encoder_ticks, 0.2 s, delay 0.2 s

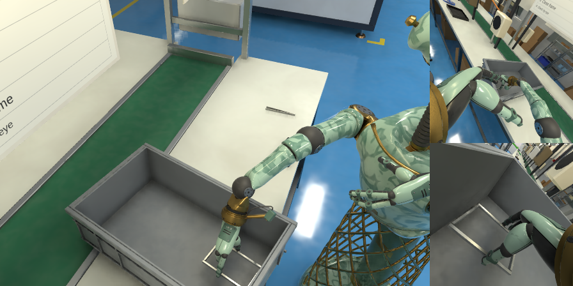R joints 109 -16 -4 39 35 -39 -36, 561 -10 57, -4 6 -100, 85 53 0, 53, tips 13 -5 105, 12 83 105, 5 38 53. L joints 152 66 95 128 112 69 -45, 301 81 356, 22 -91 -36, -88 -35 33, 81, tips 13 10 103, 18 -89 104, 3 -89 105. Torso joints 582. Camera 779 413 908, -29 -67 -68, -92 39 0
3294,1870,2005,2486,2445,1599,1643,53,13,-5,105,12,83,105,5,38,53,3772,2795,3126,3510,3327,2830,1535,81,13,10,103,18,-89,104,3,-89,105,582

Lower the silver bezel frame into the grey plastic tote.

3277,1866,2005,2479,2444,1611,1643,38,12,8,107,13,70,107,5,38,53,3772,2795,3126,3510,3327,2830,1535,81,13,10,103,18,-89,104,3,-89,105,582
